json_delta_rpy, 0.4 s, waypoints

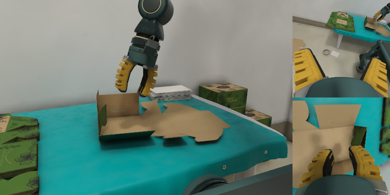R 81 -566 459, 32 0 -95, 94 -10 32, 34. L 463 58 573, -2 -92 -39, -100 0 5, 87. Camera 277 -23 604, -38 -88 -28, -92 39 -1

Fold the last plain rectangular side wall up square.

{"right": {"position": {"x": 4.6, "y": 43.3, "z": -4.8}, "rotation": {"roll": 5.5, "pitch": -11.1, "yaw": -37.8}, "grip": 0.37}, "left": {"position": {"x": -0.1, "y": 0.0, "z": -0.4}}}
